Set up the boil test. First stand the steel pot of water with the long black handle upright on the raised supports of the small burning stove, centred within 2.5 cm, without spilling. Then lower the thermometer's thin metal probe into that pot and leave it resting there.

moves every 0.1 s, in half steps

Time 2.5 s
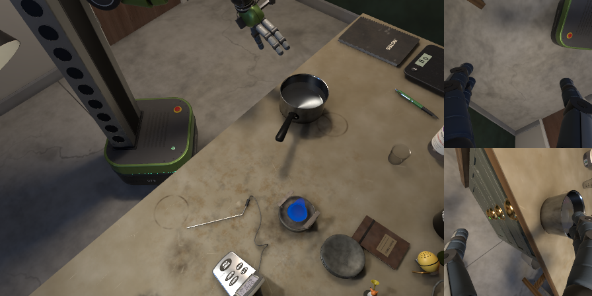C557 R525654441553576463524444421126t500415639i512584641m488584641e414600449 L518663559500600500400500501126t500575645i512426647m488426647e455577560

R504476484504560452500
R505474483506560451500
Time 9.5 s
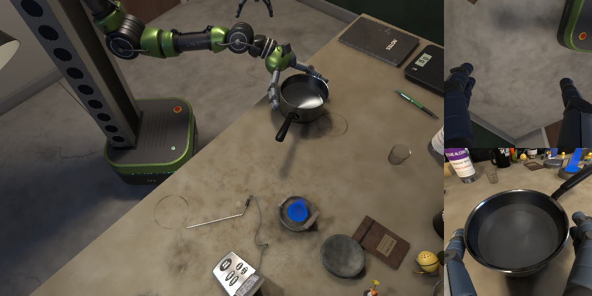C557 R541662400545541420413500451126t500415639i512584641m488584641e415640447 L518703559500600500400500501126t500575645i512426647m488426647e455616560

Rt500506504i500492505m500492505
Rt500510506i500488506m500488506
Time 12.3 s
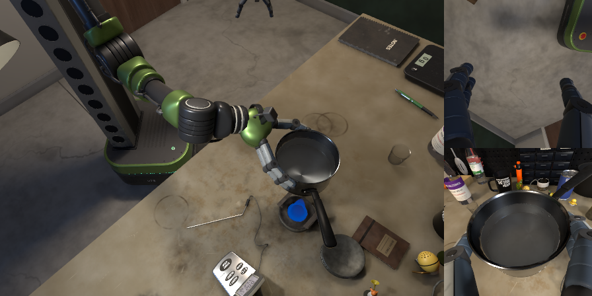C557 R529640333580541456452500412122t500430646i512570646m488569647e420629411 L519703559500600500400500501126t500575645i512426647m488426647e455616560

R471502381499472497500
R475514404501478498500
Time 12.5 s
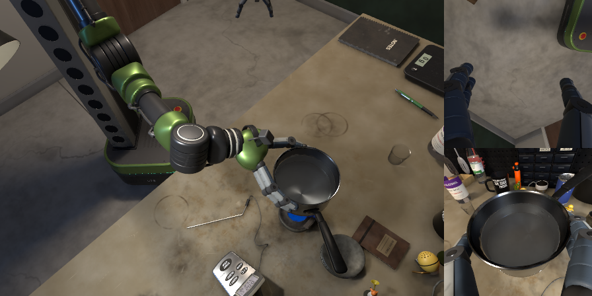C557 R527641322584540463459500409122t500430646i512570646m488569647e423621401 L519703559500600500400500501126t500575645i512426647m488426647e455616560

R482526437500484500500
R488532465
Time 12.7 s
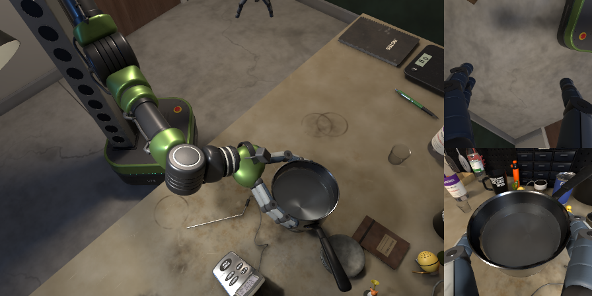C557 R526643318585540466463501407122t500430646i512570646m488569647e424615393 L518703559500600500400500501126t500575645i512426647m488426647e455616560

R492526486
hold
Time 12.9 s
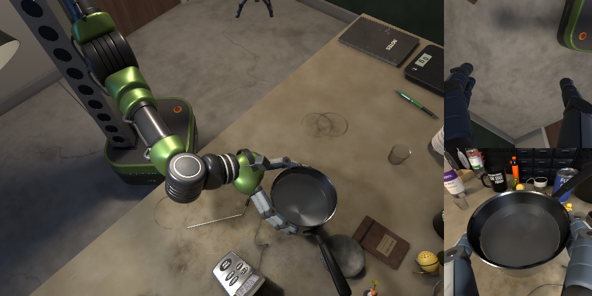C557 R526647316585540468464500407122t500430646i512570646m488569647e425611390 L518703559500600500400500501126t500575645i512426647m488426647e455616560

hold
hold
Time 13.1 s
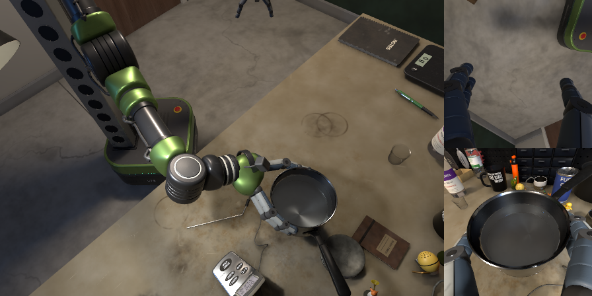C557 R526647316585541467464500407122t500430646i512570646m488569647e425611390 L519703559500600500400500501126t500575645i512426647m488426647e455616560

hold
hold
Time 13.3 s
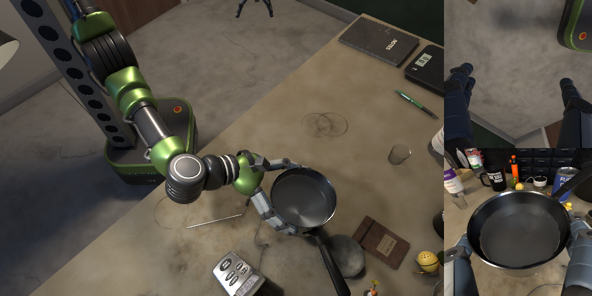C557 R526647316585541467464500407122t500430646i512570646m488569647e425611390 L518703559500600500400500501126t500575645i512426647m488426647e455616560

hold
R497492507
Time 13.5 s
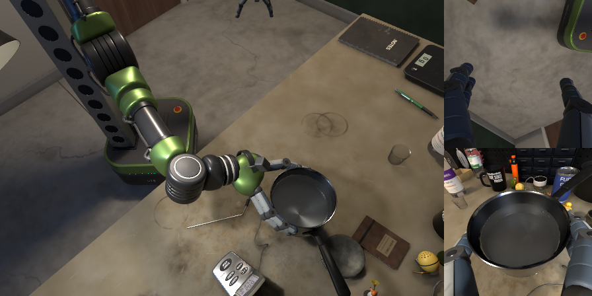C557 R526647316585541467464500407122t500430646i512570646m488569647e425611390 L518703559500600500400500501126t500575645i512426647m488426647e455616560

R497490507
hold
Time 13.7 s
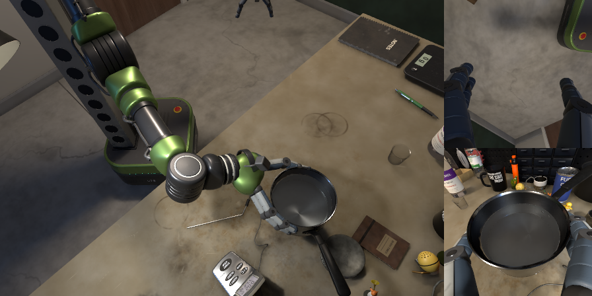C557 R526647316585541467464500407122t500430646i512570646m488569647e425612390 L518703559500600500400500501126t500575645i512426647m488426647e455616560

hold
hold
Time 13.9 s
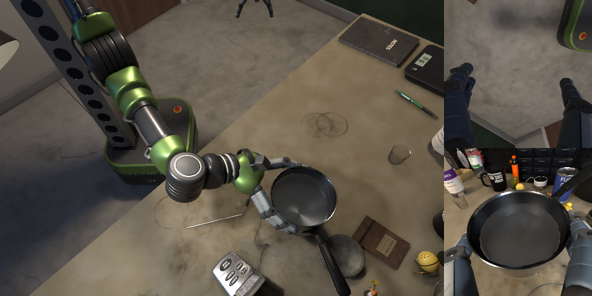C557 R526647316585541467464500407122t500430646i512570646m488569647e425612390 L518703559500600500400500501126t500575645i512426647m488426647e455616560

hold
R497496503
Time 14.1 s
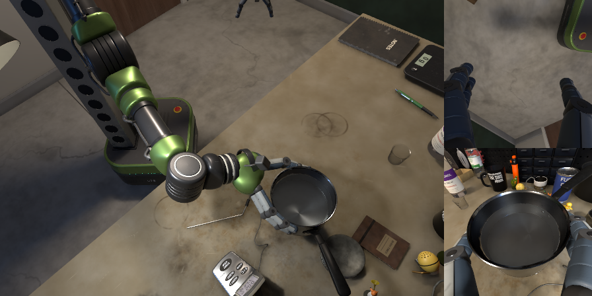C557 R526647316585541467464500407122t500430646i512570646m488569647e425612390 L519703559500600500400500501126t500575645i512426647m488426647e455616560

R497500503
R496504505
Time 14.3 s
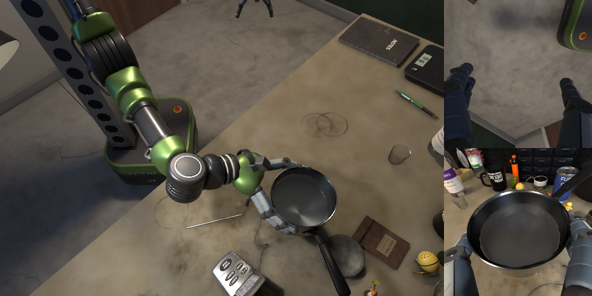C557 R526648316585541467464500407122t500430646i512570646m488569647e425612390 L519703559500600500400500501126t500575645i512426647m488426647e455616560

R496506505
R496506505
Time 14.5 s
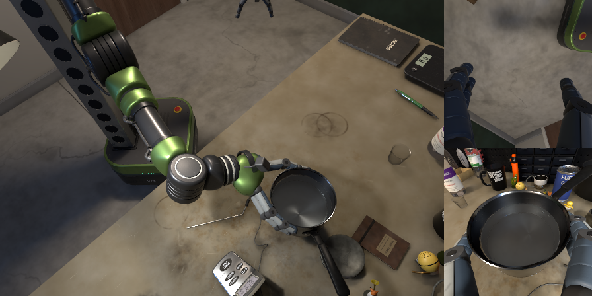C557 R526649316585541467464500407122t500430646i512570646m488569647e425612390 L519703559500600500400500501126t500575645i512426647m488426647e455616560

R497506503
R497506503
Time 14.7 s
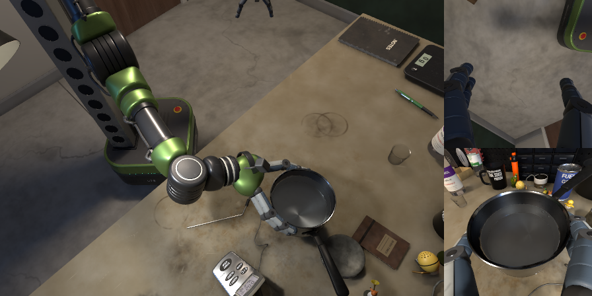C557 R526650316585541467464500407122t500430646i512570646m488569647e425611390 L519703559500600500400500501126t500575645i512426647m488426647e455616560

R497508503
R496510505
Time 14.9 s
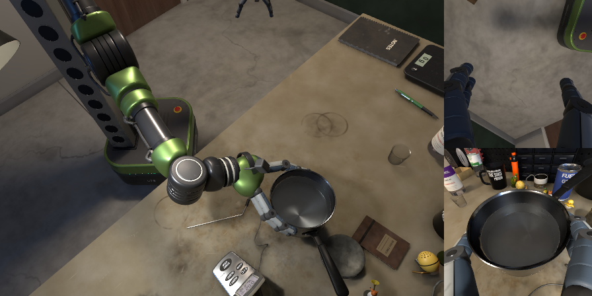C557 R526650316585540467464500407122t500430646i512570646m488569647e426611390 L518703559500600500400500501126t500575645i512426647m488426647e455616560

R497494503
hold
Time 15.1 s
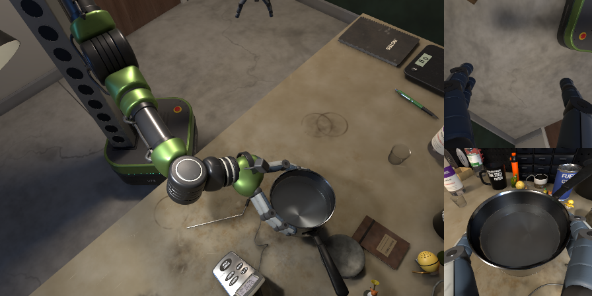C557 R526650316585540467464500407122t500430646i512570646m488569647e426610389 L518703559500600500400500501126t500575645i512426647m488426647e455616560

hold
hold
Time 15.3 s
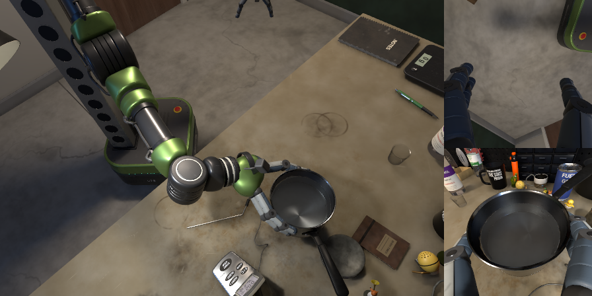C557 R526650316585541467464500407122t500430646i512570646m488569647e426611390 L519703559500600500400500501126t500575645i512426647m488426647e455616560

hold
hold
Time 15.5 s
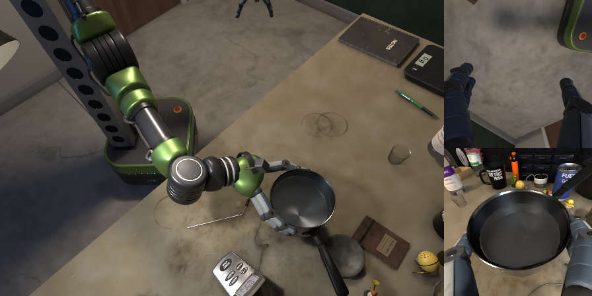C557 R526650316585541467464500407122t500430646i512570646m488569647e425611390 L518703559500600500400500501126t500575645i512426647m488426647e455616560

R497496503t500518504i500484504m500485503
Rt500505501i500495501m500496501
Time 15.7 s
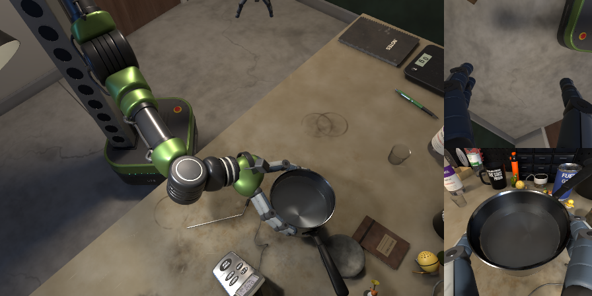C557 R526650316585540467464500407123t500430646i512570646m488569646e426611390 L518703559500600500400500501126t500575645i512426647m488426647e455616560

Rt500499500i500501500m500501500
Rt500498500i500502500m500502500
